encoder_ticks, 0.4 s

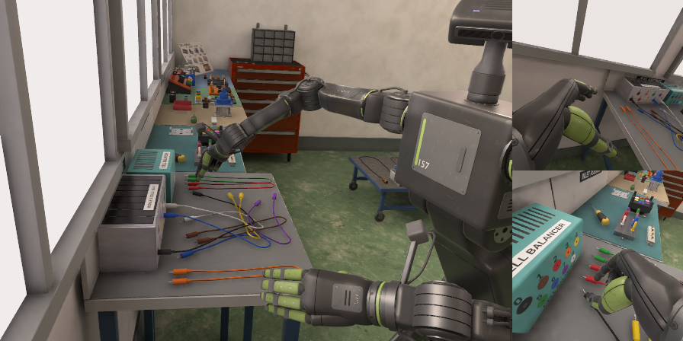R joints 90 74 -114 86 -136 68 -38, 490 -611 69, 44 -9 -89, -21 -98 -1, 14, tips 15 27 124, 15 67 126, 6 43 74, -10 41 65, -22 39 59. L joints 31 50 -26 99 101 -43 14, 526 161 191, -2 -85 -53, -96 17 -23, 96, tips 15 12 123, 21 -106 124, 4 -106 125, -13 -107 122, -28 -104 102. Torso joints 455. Base. Camera 833 653 602, -37 -86 -36, -92 38 6
3076,2893,751,3024,498,2821,1614,14,15,27,124,15,67,126,6,43,74,-10,41,65,-22,39,59,2404,2613,1751,3176,3201,1558,2208,96,15,12,123,21,-106,124,4,-106,125,-13,-107,122,-28,-104,102,455,0,0,2048

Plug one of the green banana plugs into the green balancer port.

3048,2967,764,2903,529,2670,1475,14,15,27,124,15,68,126,6,44,74,-10,41,66,-21,39,59,2405,2613,1750,3174,3201,1558,2207,96,15,12,123,21,-106,124,4,-106,125,-13,-107,122,-28,-104,102,455,0,0,2048
